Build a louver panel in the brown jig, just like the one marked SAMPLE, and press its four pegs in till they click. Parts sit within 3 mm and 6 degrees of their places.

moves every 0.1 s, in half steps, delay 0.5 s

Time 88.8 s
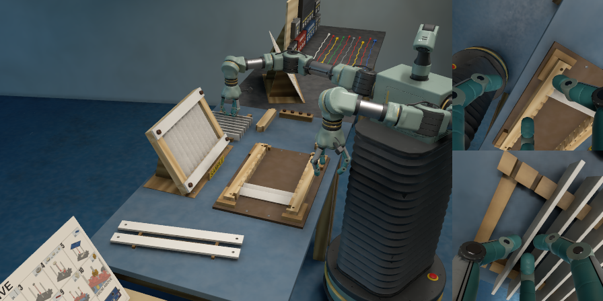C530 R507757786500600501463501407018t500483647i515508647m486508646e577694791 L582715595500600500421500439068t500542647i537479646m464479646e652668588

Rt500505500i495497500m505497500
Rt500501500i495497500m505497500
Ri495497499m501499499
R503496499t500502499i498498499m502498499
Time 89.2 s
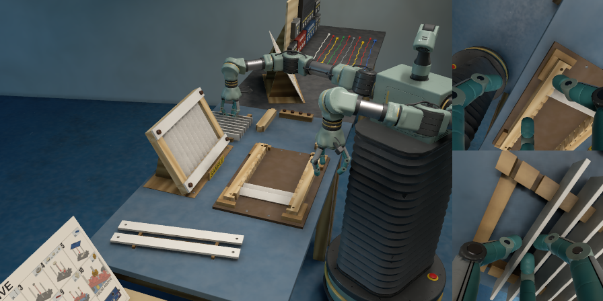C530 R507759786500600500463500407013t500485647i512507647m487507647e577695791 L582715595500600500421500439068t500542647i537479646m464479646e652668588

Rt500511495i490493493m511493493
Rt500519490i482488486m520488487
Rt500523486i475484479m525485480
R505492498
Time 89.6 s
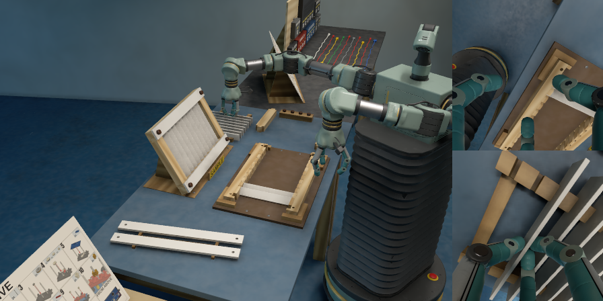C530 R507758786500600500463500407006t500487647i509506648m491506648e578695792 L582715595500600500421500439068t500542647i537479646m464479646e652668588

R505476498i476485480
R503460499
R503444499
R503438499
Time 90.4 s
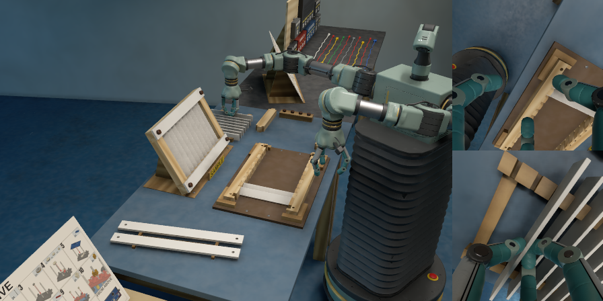C530 R507755786500600500463500407000t500489646i505505646m495505645e578694792 L582715595500600500421500439068t500542647i537479646m464479646e652668588

R539484443507468499500
R548492427510460498500
R554496417512454499500
R557498411513452499500
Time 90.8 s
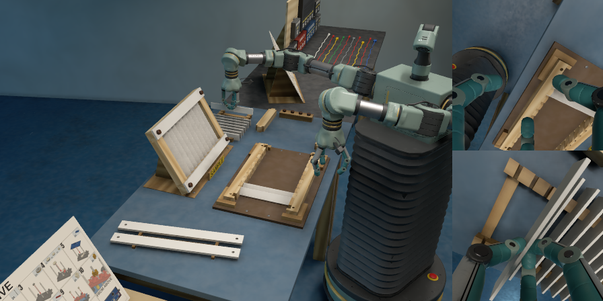C530 R507745784500600501465501406000t500489646i505505646m495505645e578692792 L582715595500600500421500439068t500542647i537479646m464479646e652668588

R558500410513452501500
R558500410511452500500
R560500410511450500500e491490490 Le493502506
R560500410511450500500
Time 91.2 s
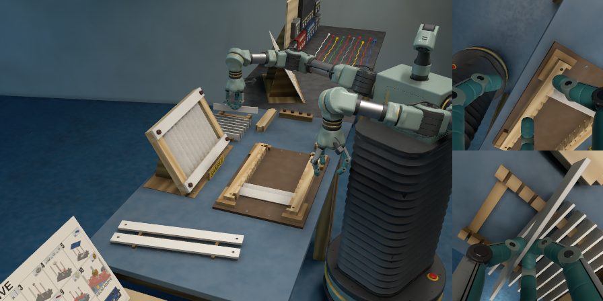C530 R513744774501600506484506401000t500489646i505505646m495505645e580693794 L582715595500600500421500439068t500542647i537479646m464479646e652668588

R560498410512450503500
R560498410511450505500
R560500410511450505500
R560500410509452504500
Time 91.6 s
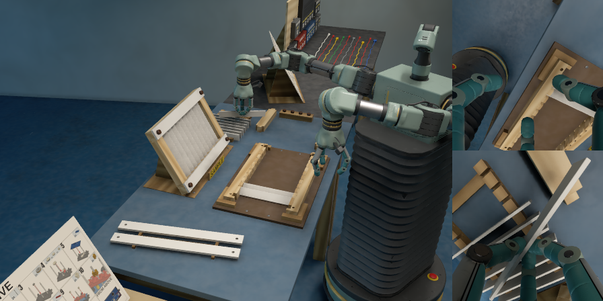C530 R520744762498599512507512401000t500489646i505505646m495505645e580693794 L582715595500600500421500439068t500542647i537479646m464479646e652668588

R560500410509452504500
R560500410508450506500
R557500411509450509500e468476453
R554500413508450508500e467472446
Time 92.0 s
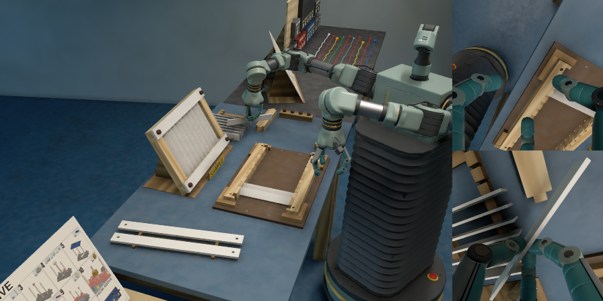C530 R529745747492598517533519408000t500489646i505505646m495505645e578692792 L582715595500600500421500439068t500542647i537479646m464479646e652668588

R551498415507450510500
R548498416507452510500
R543500418507450510500
R540500419507450510500
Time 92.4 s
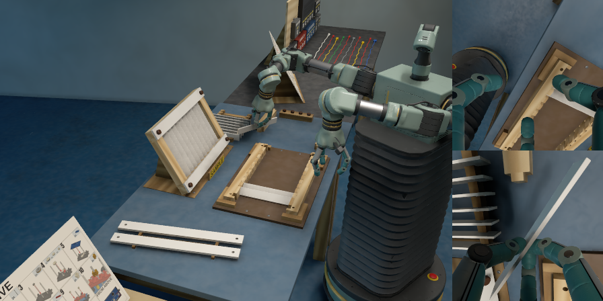C530 R537745733484597520556525421000t500489646i505505646m495505645e574689787 L582715595500600500421500439068t500542647i537479646m464479646e652668588

R536500420504450511500
R533500421504450511500
R530500423503450512500
R527500424503450512500
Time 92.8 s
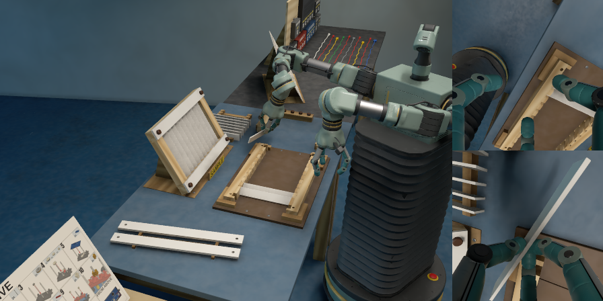C530 R544745719474595519573532440000t500489646i505505646m495505645e569685779 L582715595500600500421500439068t500542647i537479646m464479646e652668588

R522500426501450512500
R517500427501452512500
R515500428500452511500e487490450
R511500431499450513500
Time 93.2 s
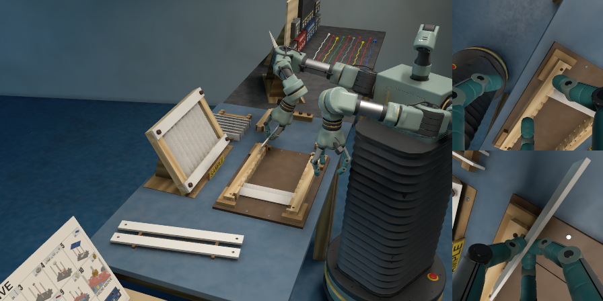C530 R548746706464592513585538463000t500489646i505505646m495505645e564682769 L582715595500600500421500439068t500542647i537479646m464479646e652668588

R506500433499450513500
R503500434499450513500
R501500435497450512500
R499500434495450511500
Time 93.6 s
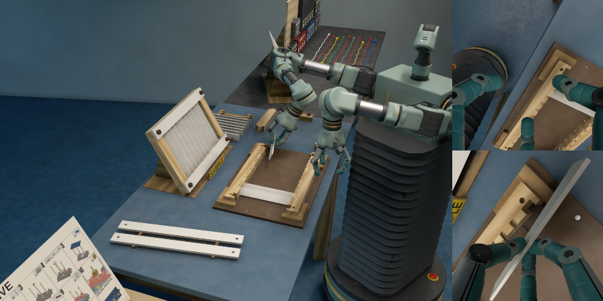C530 R551746693455589502589545490000t500489646i505505646m495505645e560680758 L582715595500600500421500439068t500542647i537479646m464479646e652668588

R496500435495450511500
R494500436494450513500
R494500436492450512500
R495500437492450512500
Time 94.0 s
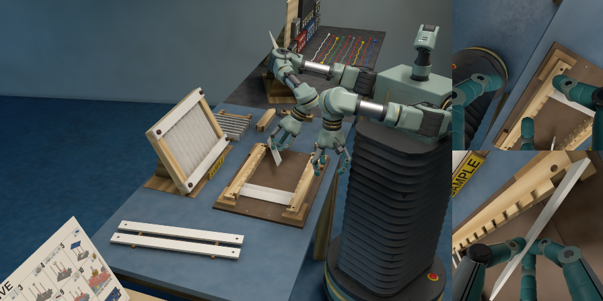C530 R551747682450586489585551514000t500489646i505505646m495505645e559680753 L582715595500600500421500439068t500542647i537479646m464479646e652668588

R495500437491450511500e498514499
R495500437491450509500
R493500438491450509500
R493500438490450509500
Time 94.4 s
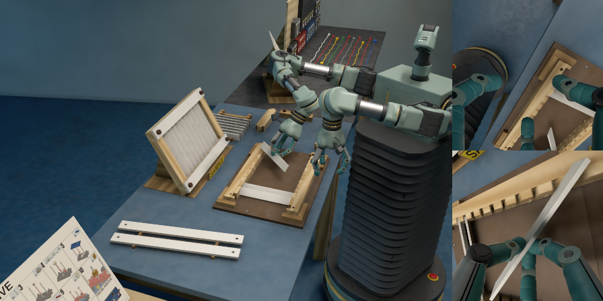C530 R549747671450583473575556535000t500489646i505505646m495505645e558682752 L582715595500600500421500439068t500542647i537479646m464479646e652668588

R493500438490452509500
R493500438488452508500
R493500438489452506500
R494500440489454506500
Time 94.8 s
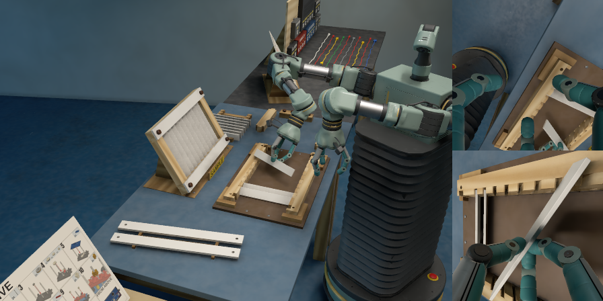C530 R548748662455579459562561549000t500490646i505505646m495505645e558684752 L582715595500600500421500439068t500542647i537479646m464479646e652668588

R494500449491462505500
R496498461492470503500
R498496475495480502500
Re499496488
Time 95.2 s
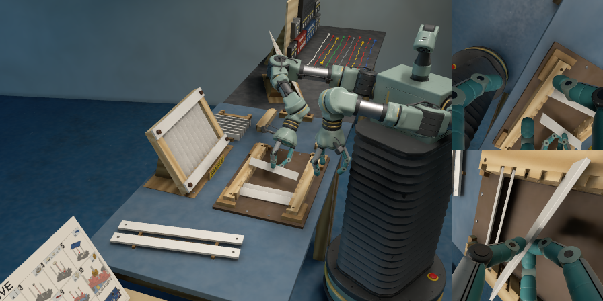C530 R546748650466574443542567561000t500490646i505505646m495505645e558687752 L582715595500600500421500439068t500542647i537479646m464479646e652668588

hold
hold
hold
hold
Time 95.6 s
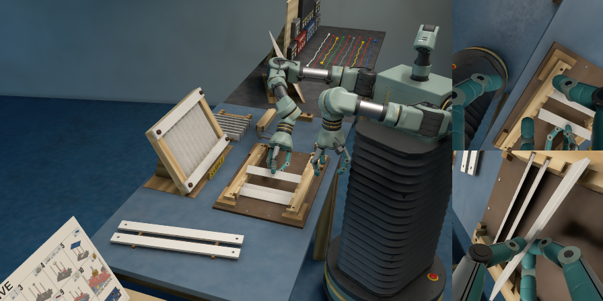C530 R545749643475572435530570565000t500490646i505505646m495505645e557688750 L582715595500600500421500439068t500542647i537479646m464479646e652668588

hold
hold
R504498500
R504498502
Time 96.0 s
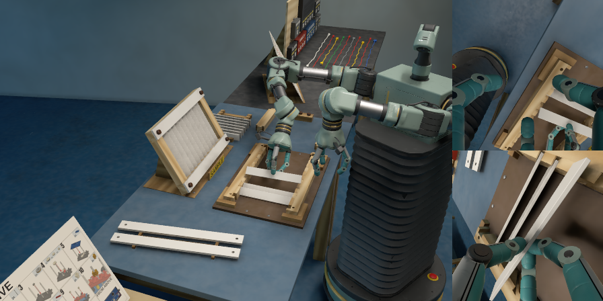C530 R545748642477571433528571565000t500490646i505505646m495505645e557688750 L582715595500600500421500439068t500542647i537479646m464479646e652668588

hold
R504498502
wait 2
R503504499497500501500
R503510499
R501516498495502502500
R499518497495502502500
R498514499495500502500
R497508501497500503500
R499506502500500504500
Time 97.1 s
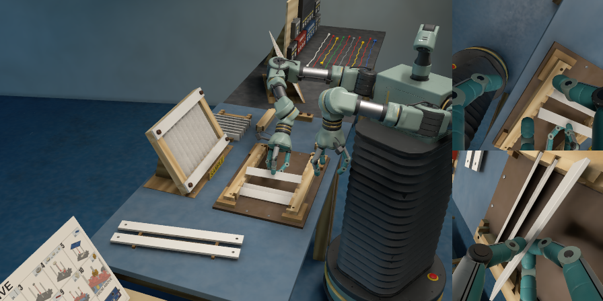C530 R545749642477571433528571565000t500490646i505505646m495505645e557688750 L582715595500600500421500439068t500542647i537479646m464479646e652668588

R500506500501500507500
R502508496
R501510492
R501512487
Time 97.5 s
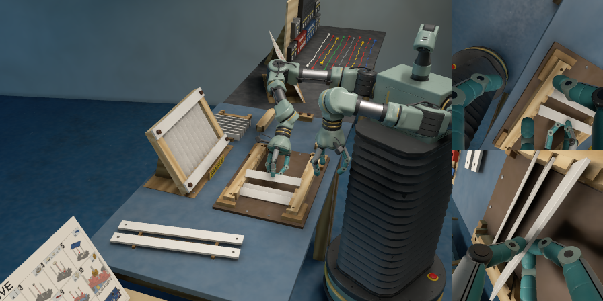C530 R545752642476569431528573563000t500490646i505505646m495505645e557691750 L582715595500600500421500439068t500542647i537479646m464479646e652668588

R498514484
R497514483
R497514483
R497514483
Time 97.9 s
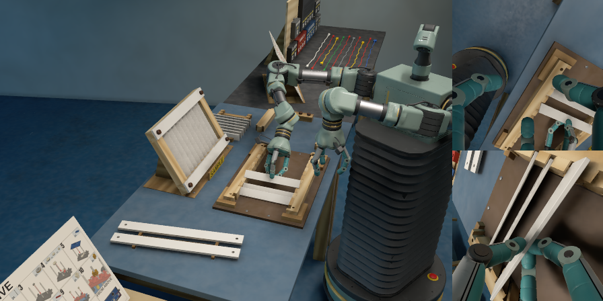C530 R544753642474568431525573563000t500490646i505505646m495505645e557693750 L582715595500600500421500439068t500542647i537479646m464479646e652668588

R498514484
hold
R501504494
hold
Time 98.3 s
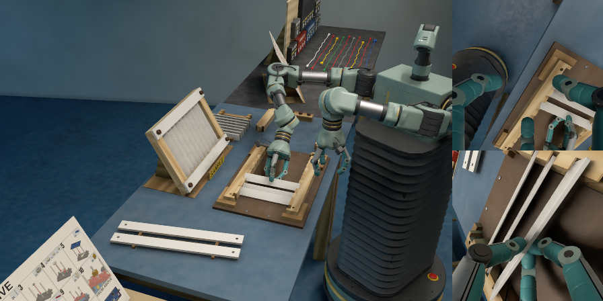C530 R543756640474568431525573563000t500489646i505505646m495505645e556694748 L582715595500600500421500439068t500542647i537479646m464479646e652668588

hold
hold
Rt500511495i487492492m512492492
Rt500499500i499500500m501500500
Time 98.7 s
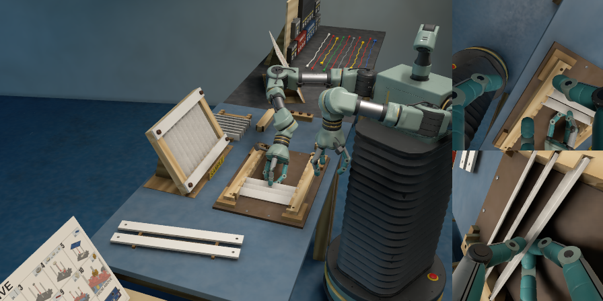C530 R542758637474568432525573563000t500489646i505505646m495505645e556696745 L582715595500600500421500439068t500542647i537479646m464479646e652668588

Rt500498500i501501500m499501500
Rt500498500i502501500m498501500
Rt500497499i503501499m497501499
Rt500496500i506503500m494502500
Rt500496499i506502500m494502500
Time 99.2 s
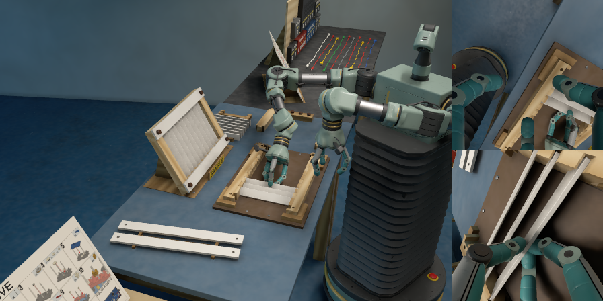C530 R542759637474568431525573563001t500489646i505505646m495505645e556696745 L582715595500600500421500439068t500542647i537479646m464479646e652668588

Rt500498500m495502501
Ri503501500m497501501
hold
R507488510
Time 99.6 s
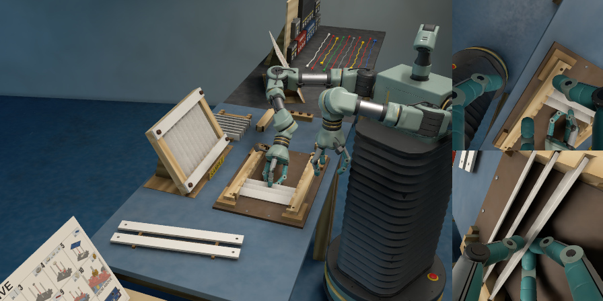C530 R542759637474568432525573563006t500486647i508506646m492506646e556696745 L582715595500600500421500439068t500542647i537479646m464479646e652668588

R514472524m499500500e503478517
R516452533
R514436532502502501500
R509436535503508499500
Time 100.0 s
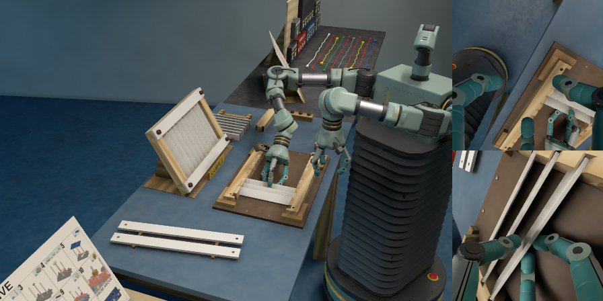C530 R542759637474568431525573563017t500482646i514508646m487508646e556696745 L582715595500600500421500439068t500542647i537479646m464479646e652668588

R501450538505518498500
R492470547508528497500
R488484556508536497500
R485492563509542495500
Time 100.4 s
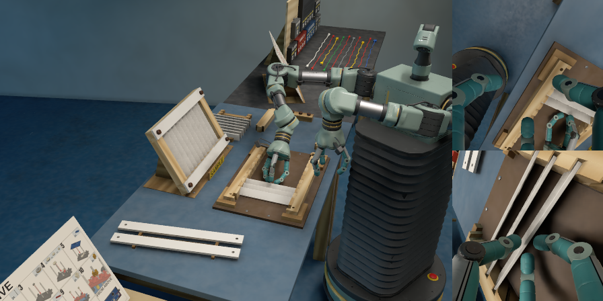C530 R544754640474568431525573563018t500482646i514509646m486508646e556694747 L582715595500600500421500439068t500542647i537479646m464479646e652668588

R483494567510546493500
R483494569510548493500e505482509
R482496571510550491500
R480498570510550491500
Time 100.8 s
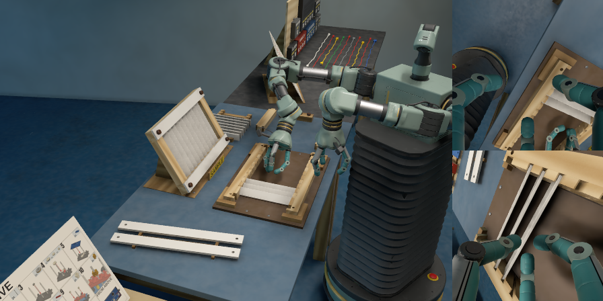C530 R543747647468570436532571562018t500482646i514509646m486508646e558689752 L582715595500600500421500439068t500542647i537479646m464479646e652668588

R480498570510550491500
R479498572509550491500
R481498572509550491500
R481496572508550488500
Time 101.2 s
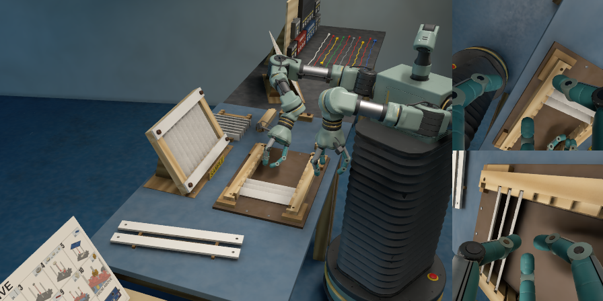C530 R540747659455575451552566554018t500482646i514509646m486508646e559686756 L582715595500600500421500439068t500542647i537479646m464479646e652668588

R481496572508550488500
R479496572506550487500
R479496572505550489500
R479496572505550489500
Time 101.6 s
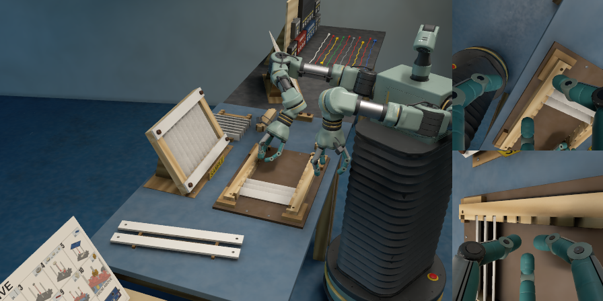C530 R536747671448579468568561541018t500482646i514509646m486508646e560685759 L582715595500600500421500439068t500542647i537479646m464479646e652668588

R479498572503550488500e505494509
R479498572503550488500e505494513
R477496571501550487500e506496516
R479496572501550487500e507498518
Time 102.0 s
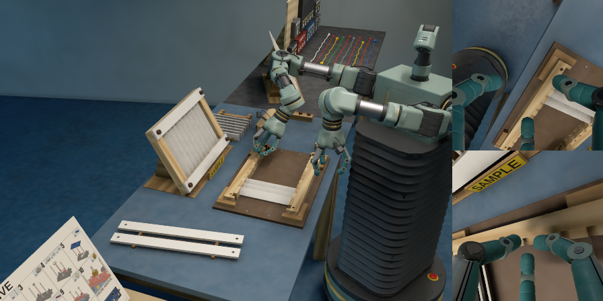C530 R532747683447584484581555522018t500482646i514509646m486508646e561684761 L582715595500600500421500439068t500542647i537479646m464479646e652668588

R476498573499550487500
R478498574499550487500
R476496573497550488500
R479496572497550488500
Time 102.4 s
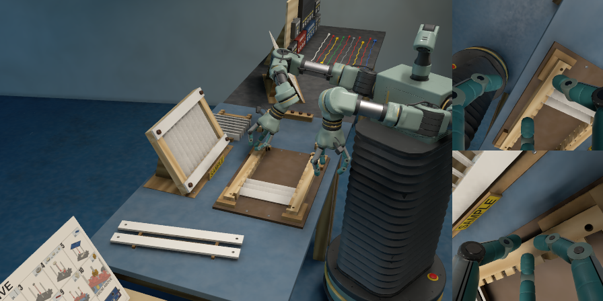C530 R529748694450587498587550503018t500482646i514509646m486508646e562683764 L582715595500600500421500439068t500542647i537479646m464479646e652668588

R478496574496550489500
R478498574496550489500
R476498573494550489500
R476498573494550489500
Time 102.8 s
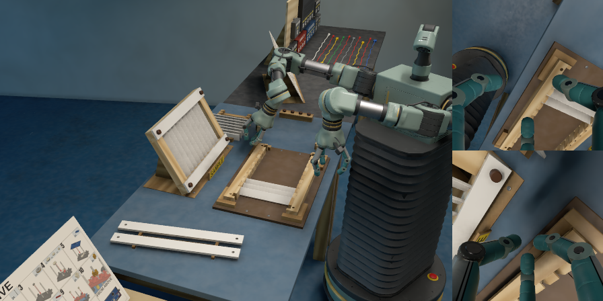C530 R526748706458590510588543478018t500482646i514509646m486508646e563684768 L582715595500600500421500439068t500542647i537479646m464479646e652668588

R478496574493550490500
R477496575493550490500
R478496574491550491500
R477496575491550491500
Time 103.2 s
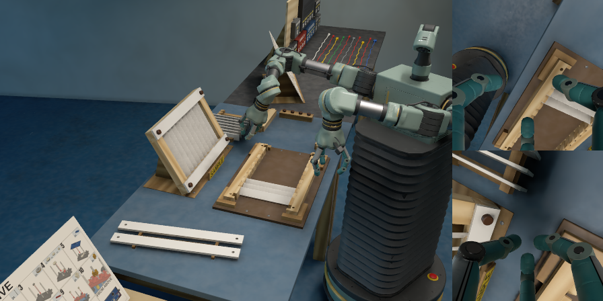C530 R522748719469593518579536451018t500482646i514509646m486508646e566685774 L582715595500600500421500439068t500542647i537479646m464479646e652668588

R477498575490550493500
R477498575490550493500
R477498575490550493500
R477496575489550495500
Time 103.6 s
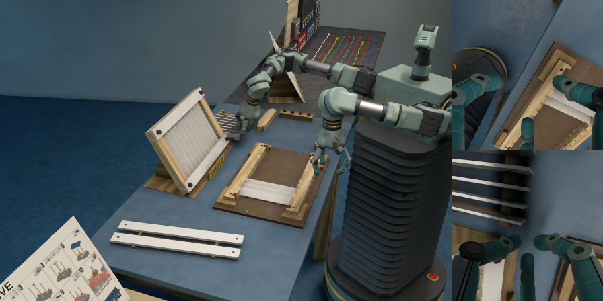C530 R519748729479595521567530432018t500482646i514509646m486508646e568686777 L582715595500600500421500439068t500542647i537479646m464479646e652668588

R477496575489548495500
R477496575488548497500
R479496576488550497500
R479496576487550499500
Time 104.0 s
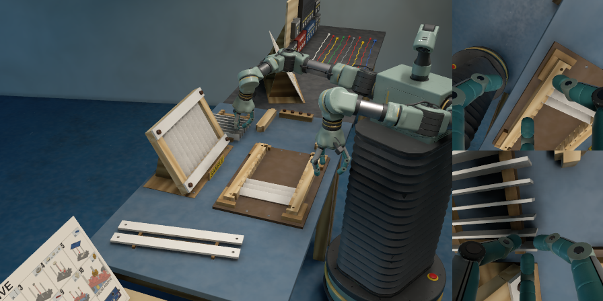C530 R515748741488597520547523415018t500482646i514509646m486508646e570688781 L582715595500600500421500439068t500542647i537479646m464479646e652668588

R479498576487550499500
R479498576487550499500
R480498574488548501500
R481496572488546501500
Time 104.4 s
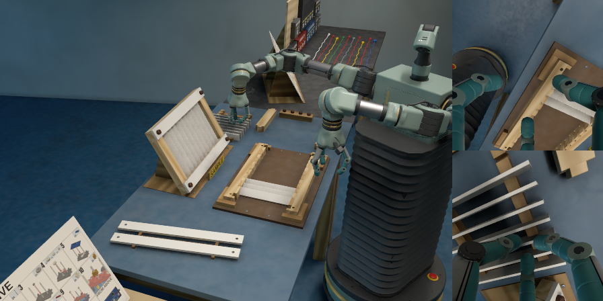C530 R511748754497599515520515403018t500482646i514509646m486508646e573690785 L582715595500600500421500439068t500542647i537479646m464479646e652668588

R483496567490544502500
R484496561490540502500
R487496553492536503500
R490496542494528504500
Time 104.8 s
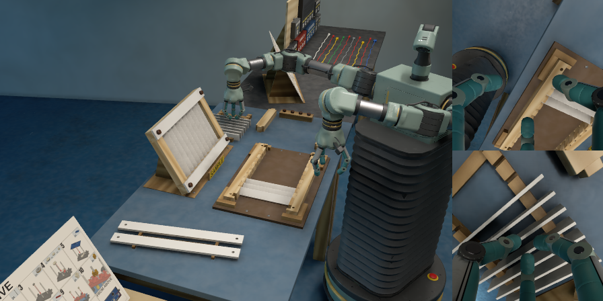C530 R508749766501600508493508401018t500482646i514509646m486508646e574691787 L582715595500600500421500439068t500542647i537479646m464479646e652668588

R495496526
hold
hold
hold
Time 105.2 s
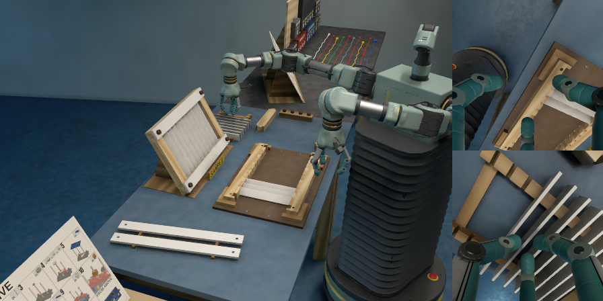C530 R505749776501600502470502405018t500482646i514509646m486508646e575692788 L582715595500600500421500439068t500542647i537479646m464479646e652668588

R504496500500500500500
hold
R504504500
R504516500
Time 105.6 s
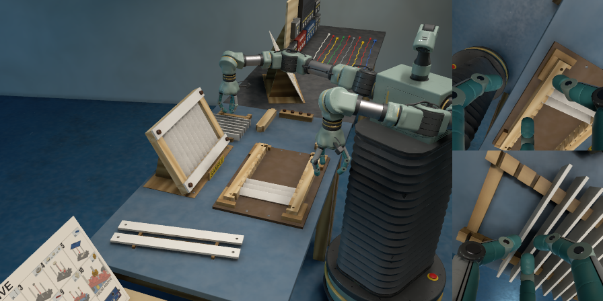C530 R504749780500600501463500407018t500482646i514509646m486508646e575692788 L582715595500600500421500439068t500542647i537479646m464479646e652668588

R504528500
R504534500
R504536500
R504536500
R503530499
hold
